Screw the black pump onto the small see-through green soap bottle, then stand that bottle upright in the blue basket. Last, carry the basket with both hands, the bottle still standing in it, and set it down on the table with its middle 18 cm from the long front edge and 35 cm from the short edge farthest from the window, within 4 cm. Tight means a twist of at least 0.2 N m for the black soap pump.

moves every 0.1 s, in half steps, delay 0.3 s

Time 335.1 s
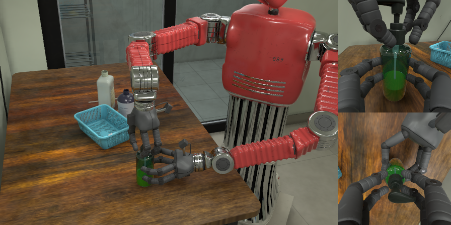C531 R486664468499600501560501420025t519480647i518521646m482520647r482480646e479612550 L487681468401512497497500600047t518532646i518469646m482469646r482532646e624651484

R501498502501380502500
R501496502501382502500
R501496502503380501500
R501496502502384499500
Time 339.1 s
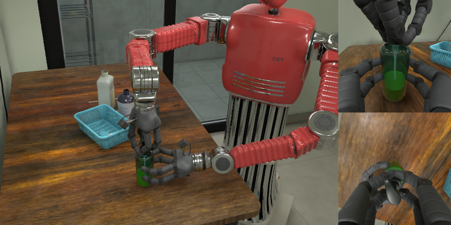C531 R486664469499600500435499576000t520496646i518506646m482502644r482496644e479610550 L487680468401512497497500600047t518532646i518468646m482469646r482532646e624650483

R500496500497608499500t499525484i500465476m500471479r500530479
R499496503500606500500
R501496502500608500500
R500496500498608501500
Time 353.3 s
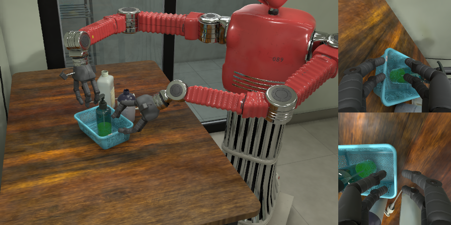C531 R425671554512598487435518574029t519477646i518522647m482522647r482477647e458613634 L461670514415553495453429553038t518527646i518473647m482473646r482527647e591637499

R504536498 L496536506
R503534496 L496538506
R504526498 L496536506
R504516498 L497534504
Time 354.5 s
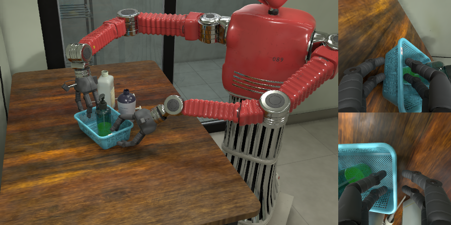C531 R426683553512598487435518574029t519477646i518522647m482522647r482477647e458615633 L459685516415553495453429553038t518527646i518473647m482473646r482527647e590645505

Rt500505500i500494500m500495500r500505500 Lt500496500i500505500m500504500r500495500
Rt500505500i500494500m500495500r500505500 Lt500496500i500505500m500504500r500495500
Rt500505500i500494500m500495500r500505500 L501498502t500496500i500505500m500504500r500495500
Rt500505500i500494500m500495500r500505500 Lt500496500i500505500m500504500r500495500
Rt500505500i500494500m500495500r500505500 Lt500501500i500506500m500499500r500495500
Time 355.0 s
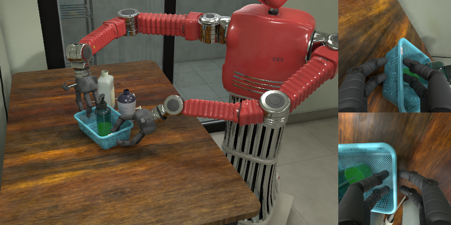C531 R426683553512598487435518574017t519483646i518516647m482517647r482482647e458615633 L459685516415553495453429553028t518523646i518479647m482477646r482522647e590645504

Rt500505500i500494500m500495500r500505500 Li500506500r500495500
Rt500505500i500494500m500495500r500505500 Li500506500r500495500
Rt500505500m500494500r500505500 Li500506500r500495500
Rt500499500i500499499m500495500r500505500 Li500506500r500495500
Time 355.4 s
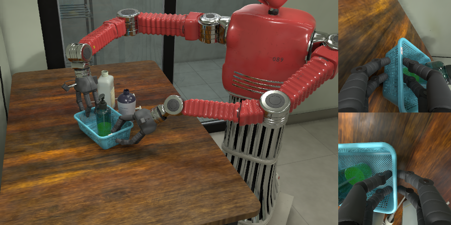C531 R426682553512598487435518574004t519489646i518509647m482511647r482488647e458615633 L459685516415553495453430553021t518522647i518485647m482479646r482516647e590645504

Rt500506497i500489495m500492496r500509496 Li500506500r500495500
Rt500513493i500480489m500484490r500517490 Li500505500r500495500
Rt500518491i500473485m500477486r500524486 Lr500495500
Rm500478487 Lt500493498i500509495m500509497r500492496
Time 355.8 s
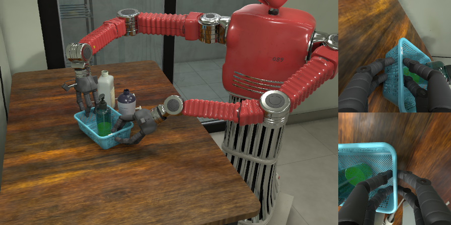C531 R426682553512598487435518574001t519491647i518507648m482507648r482491648e458615633 L459685516415553495453429553015t518522647i518492647m482478646r482510647e590645505

Rm500479488 Lt500486496i500517490m500519494r500484491
Lt500482493i500522486m500525490r500479487
Li500518489r500483489
Li500517490r500483490
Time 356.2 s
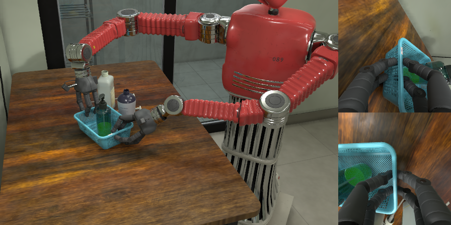C531 R426683553512598487435518574000t519492646i518505647m482506646r482492646e458615633 L459685516415553495453429553005t518521646i518499645m482480646r482503645e590645505

Lm500522491
hold
hold
R500494500 L500492500
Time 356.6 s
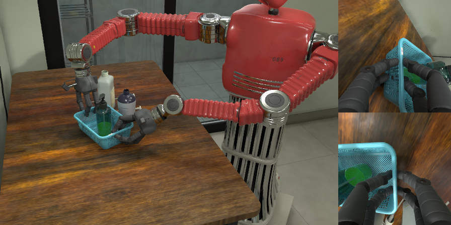C531 R426682553511598487435518574000t519492646i518505647m482506646r482493646e458615633 L459685516416553494452430554003t518520646i518501643m482482645r482502644e590645505

R500490496 L498488496
R498484492 L498480492
R499478487 L499474487
R503470483 L503468483
R511468475 L511464475504500505500
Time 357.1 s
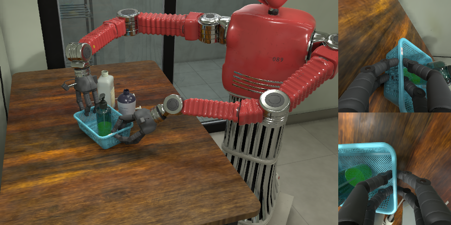C531 R426682552512598487435518574000t519492646i518505647m482505646r482493646e457615632 L459684516416554494452431554003t518520646i518501644m482482645r482502644e589644504

R522468467 L521464468
R531470463e494490478 L531466461
R545474459 L544470457i500516491
R558478458 L557474456e555492448
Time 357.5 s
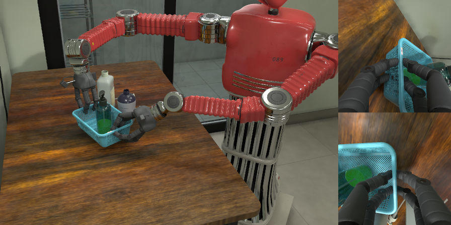C531 R426677549512598487435518574000t519492646i518505647m482505646r482493646e457615630 L460679512416553494452430553003t518520646i518501644m482482645r482502644e590641502

R567484460 L566480458e563494446
R573486463 L573484463
R582492468 L580490469
R584494472 L582490473
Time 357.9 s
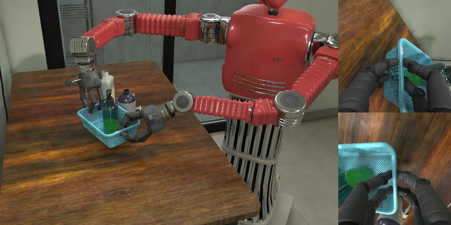C531 R434672540511598487435517574000t519492646i518505647m482505646r482493646e456613625 L468674504415553495453430553003t518520646i518501644m482482645r482502644e599639492

R587498479 L586494480
R588500485i500476486m500480489 L586496486
R591502491 L589500492e587512473
R591504493 L590502493e587510477
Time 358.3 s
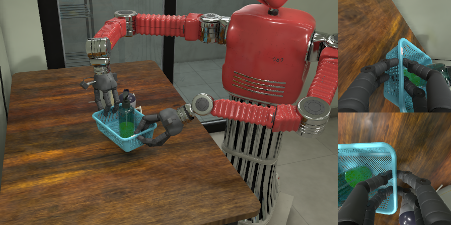C531 R450670533511598487435517574000t519492646i518505647m482505646r482493646e456613622 L484672497415553494453430553003t518520646i518501644m482482645r482502644e614639482

R589506496 L587504497
R586510500 L586508500
R578514501 L578512501t501483493i499515491
R566520500 L566518500
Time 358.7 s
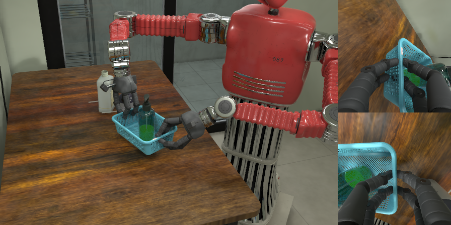C531 R468670531511598487435517574000t519492646i518505647m482506646r482493646e455614620 L502673494415553494453430554003t518520646i518501644m482482645r482502644e631641477

R553528500 L553524500
R539528497 L539526497e542514505
R525530497 L525526497
R514528498 L514524498
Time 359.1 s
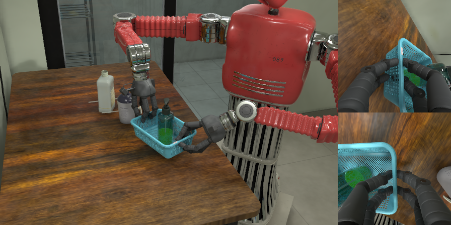C531 R484674530511598487435517574000t519492646i518505647m482505646r482493646e455615617 L518676494415553495453430553003t518520646i518501644m482482645r482502644e647644475

R509522500 L507520501
R504514500 L503512501
R503508501 L501504502504498505500
R501504502 L501500502
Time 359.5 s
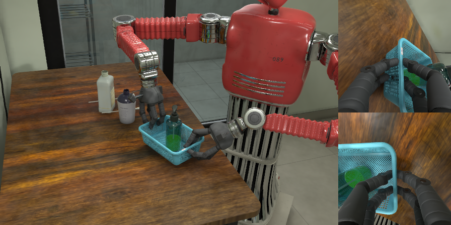C531 R490680529511598487435517574000t519492646i518505647m482505646r482493646e455617614 L524682493415553495453430553003t518520646i518501644m482482645r482502644e653646476

L501498502i499514492m499521492r499482489
R501500502
hold
hold
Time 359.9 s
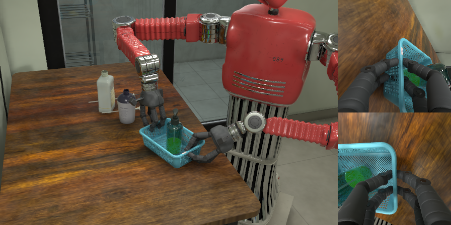C531 R490682529511598487435518574000t519492646i518505647m482506646r482493646e455618614 L524685493415553495453430553003t518520646i518501644m482481645r482502644e654648477

Rt500509496i500487494m500490495r500512494 L500498500501500502500t500491496i500507496m500511496r500491495
Rt500501500i500499500m500499500r500501500 Lt500499500i500501500m500501500r500499500
Rt500499500i500501500m500501500r500499500 Lt500501500i500499500m500499500r500501500
L501498502
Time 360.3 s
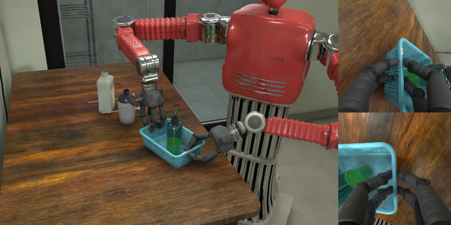C531 R490682529511598487435518574000t519492646i518505647m482506646r482493646e455618614 L524685493415553495453430553003t518520646i518501644m482481645r482502644e654648477

Rt500499499i500500499m500500499r500500499 Lt500501499i500499499m500499500r500501499
Ri500501499m500501499r500499499 Lt500501500i500499500m500499500r500501500
Rt500495500i500505500m500505500r500496500 Lt500505500i500495500m500495500r500506500
Rt500490500i500512500m500510501r500491500 Lt500509500i500486502m500489501r500514501
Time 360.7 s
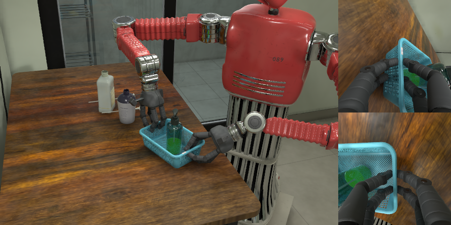C531 R490683529512598487435518574001t519491647i518507647m482507646r482490647e455618614 L524685493415553495453430553006t518522647i518500644m482480645r482503645e654649477

Rt500489500i500513500m500512501r500489500 Li500481502r500518502
Rt500494500r500492500 Lt501503500i500481502m500495501r500517502
Lt501499500i500486501
Ri500501500 Lt500497500m500501500
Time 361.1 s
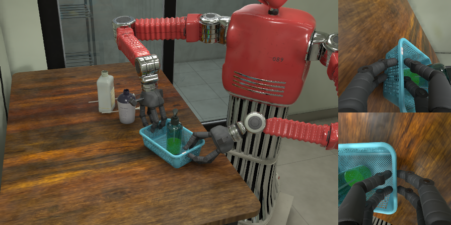C531 R490683529512598487435518574011t519485646i518512647m482512646r482487646e455618614 L524685493415552495453429553016t518527646i518495644m482475646r482509645e654649477

R501492502 L500494500t500497500m500502500
R501486502 L502486499t500497500m500503500
R499472503 L504472498m500503500r500501500
R497458504 L506458495
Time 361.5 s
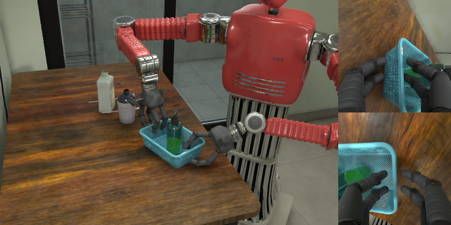C531 R490683529512598487435518574026t519479646i518521646m482520647r482479646e455618614 L524685493415552495453429553038t519529646i518476646m482470646r482525647e654649477

R494444507 L511446490
R491436513 L515434484e513448481
R482430522 L522428476
R473432532 L530430466
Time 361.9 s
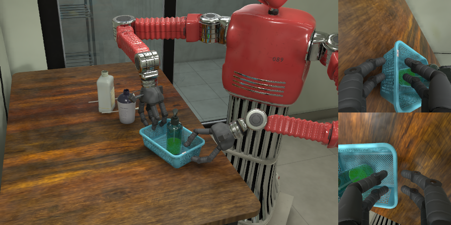C531 R490678530512598487435518574026t519479646i518521646m482521647r482479646e455617615 L525680492415552495453429553036t519527646i518474646m482473646r482526647e655646476

R466434540 L537436461
R465442543 L539442460
R470458536 L533454467
R479470525 L524468476
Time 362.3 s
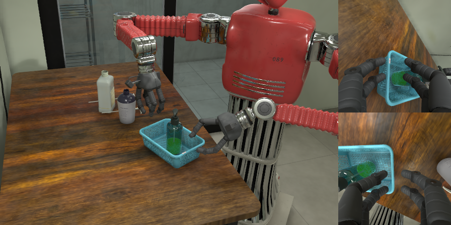C531 R486665534512598487435518574026t519479646i518521646m482521647r482479646e455613620 L529667487415552495453429553036t519526646i518474646m482474646r482526647e659636473

R488482517 L513480485
R494490507
hold
hold
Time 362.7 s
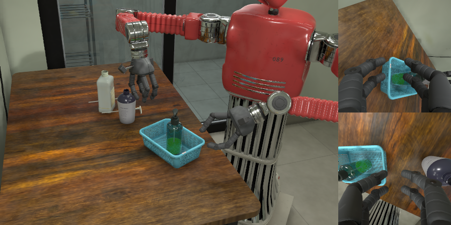C531 R480656541512598486435518573026t519479646i518521646m482521647r482479646e456611628 L535658480415552495453429553036t519526646i518474646m482474646r482526647e667627472

R501498502
hold
hold
L500498500
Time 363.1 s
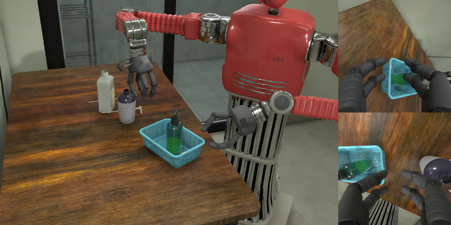C531 R479655541512598487435518574026t519479646i518521646m482521647r482479646e457611628 L536657479415552495453429553036t519526646i518474646m482474646r482526647e668626472

R501500502
hold
hold
hold
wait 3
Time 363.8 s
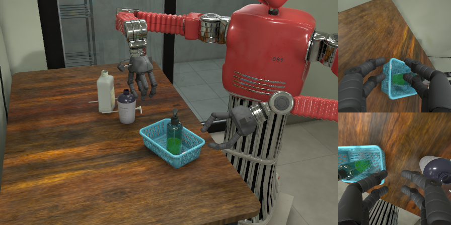C531 R479655542512598487435518574026t519479646i518521646m482521647r482479646e457611629 L536657479415552495453429553036t519526646i518474646m482474646r482526647e667626472

R500496500
hold
hold
hold
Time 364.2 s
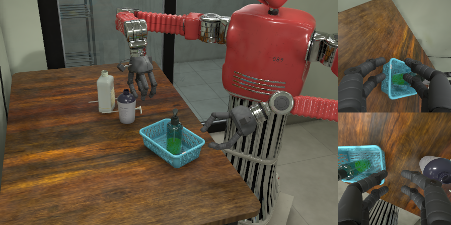C531 R479655542512598487435518574026t519479646i518521646m482521647r482479646e457611629 L536657479415552495453429553036t519526646i518474646m482474646r482526647e667626472

hold
R501498502
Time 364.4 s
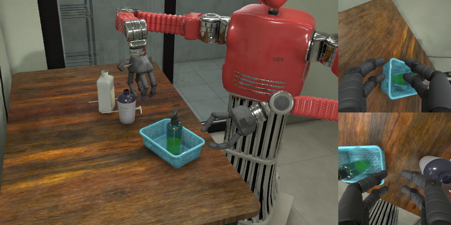C531 R479655541512598487435518574026t519479646i518521646m482521647r482479646e457611629 L536657479415552495453429553036t519526646i518474646m482474646r482526647e667626472

done
